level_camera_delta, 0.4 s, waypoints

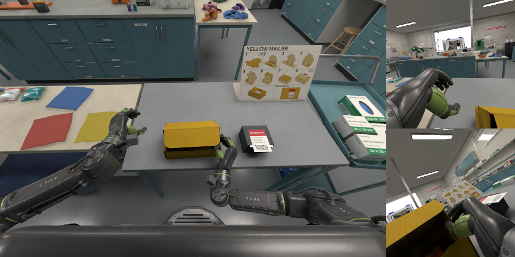R 105 524 325, -35 14 92, 82 -42 38, 0, tips 17 44 122, 22 61 125, 4 54 123, -11 51 120, -27 56 110. L -202 433 345, 34 70 63, 46 46 -76, 49, tips 15 -15 124, 21 -79 125, 4 -79 125, -12 -80 121, -28 -81 109. Base. Head 0 54. Camera 1430, 0 81 59, 100 0 0

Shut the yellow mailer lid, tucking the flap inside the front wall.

R498505499499499499500t494522488i498474487m500499500r499500500l500500500 L513476522477514523501t500500500i500500500m500499500r500500500l500500500 B500500500
